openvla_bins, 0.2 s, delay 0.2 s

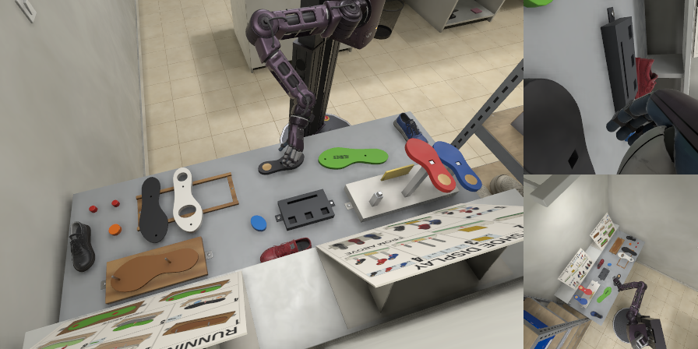R 82 -63 974, -57 60 56, 31 79 -52, 62, tips 13 2 104, 18 77 105, 3 76 105, -10 77 102, -23 77 91. Base. Camera 1640, -4 -54 -84

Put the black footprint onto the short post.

125 136 137 129 126 127 196 128 128 128 128 128 128 128 128 128 128 128 128 128 128 128 128 128 128
